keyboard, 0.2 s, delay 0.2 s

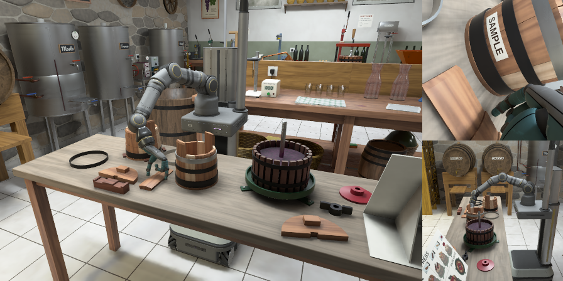R -210 495 916, -12 94 -31, 93 0 -36, 45, tips 12 0 104, 13 79 106, 5 37 62. Base. Camera 514, 0 36 93, 100 0 0

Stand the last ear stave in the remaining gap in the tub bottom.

> x6 thumb 0 4 0 index 0 -3 0
